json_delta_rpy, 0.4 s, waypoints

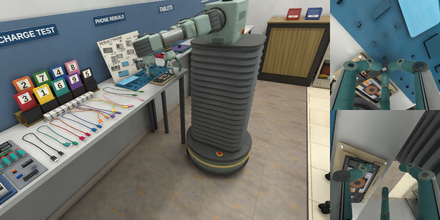R 320 147 841, -26 1 -97, -97 3 26, 73, tips 0 -45 147, 39 22 147, -38 23 147. L 457 260 837, 10 -2 -100, 99 -8 10, 16, tips 0 16 132, 14 -7 132, -14 -7 132. Base. Camera -328 1200 1310, 49 -68 -54, -84 -54 -8

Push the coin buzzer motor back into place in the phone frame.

{"right": {"position": {"x": -3.0, "y": -0.2, "z": -0.3}, "thumb": {"thumb_x": 0.0, "thumb_y": -0.5, "thumb_z": 0.5}, "index": {"index_x": 0.4, "index_y": 0.1, "index_z": 0.0}, "middle": {"middle_x": -0.6, "middle_y": -0.2, "middle_z": -0.1}}, "left": {"position": {"x": 0.1, "y": -0.1, "z": 0.0}, "grip": 0.01, "thumb": {"thumb_x": 0.0, "thumb_y": -2.2, "thumb_z": -1.5}, "index": {"index_x": -4.7, "index_y": 1.3, "index_z": -2.4}, "middle": {"middle_x": 5.0, "middle_y": 2.0, "middle_z": -2.6}}, "base": {"forward": -0.1, "left": 0.0, "turn_left": 0.0}}
